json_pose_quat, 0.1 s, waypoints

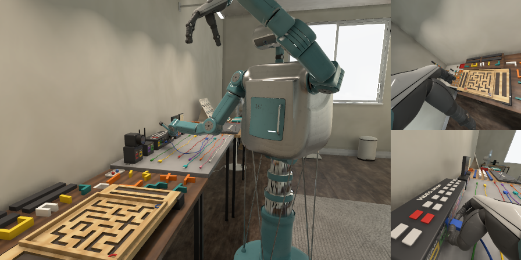R 263 -773 34, 35 -48 -80, -79 -61 2, 6, tips 20 30 108, 18 59 110, 6 45 63. L 558 100 574, 0 0 -100, -100 0 0, 96, tips 15 12 123, 21 -106 124, 4 -106 125. Base. Camera 1066 794 436, -55 -81 -18, -83 56 0
{"right": {"position": [0.263, -0.773, 0.034], "rotation": [0.147, 0.854, -0.414, 0.279], "gripper": 0.006, "thumb": [0.020, 0.030, 0.108], "index": [0.018, 0.059, 0.110], "middle": [0.006, 0.045, 0.063]}, "left": {"position": [0.558, 0.100, 0.574], "rotation": [0.001, 0.707, -0.707, 0.000], "gripper": 0.096, "thumb": [0.015, 0.012, 0.123], "index": [0.021, -0.106, 0.124], "middle": [0.004, -0.106, 0.125]}, "base": [0.000, 0.000, 0.000]}

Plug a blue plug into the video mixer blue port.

{"right": {"position": [0.266, -0.780, 0.034], "rotation": [0.134, 0.866, -0.385, 0.288], "gripper": 0.000, "thumb": [0.024, 0.059, 0.088], "index": [0.026, 0.031, 0.087]}, "left": {"position": [0.558, 0.099, 0.574], "rotation": [0.000, 0.707, -0.707, 0.000]}}
